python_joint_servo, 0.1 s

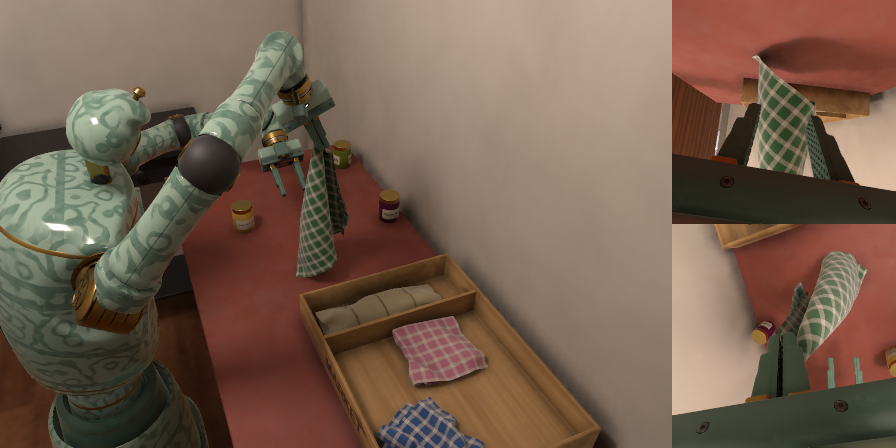R joints 157 10 -112 70 -91 105 110, 571 -52 352, 38 -1 -93, -93 0 -38, 2. L joints 86 51 -60 101 139 -76 -30, 550 123 138, 6 -82 -57, 100 0 10, 44. Torso joints 197. Base. Camera 239 -1020 906, 28 75 -60, 93 -35 -1
right.servo_j([2.742, 0.170, -1.946, 1.221, -1.585, 1.840, 1.922])
right.gripper.move(0.002)
left.servo_j([1.499, 0.893, -1.040, 1.758, 2.424, -1.329, -0.518])
left.gripper.move(0.044)
torso.move(0.197)
base.move(0.000, 0.000, 0.000)

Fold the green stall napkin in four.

right.servo_j([2.743, 0.170, -1.946, 1.222, -1.586, 1.839, 1.923])
right.gripper.move(0.001)
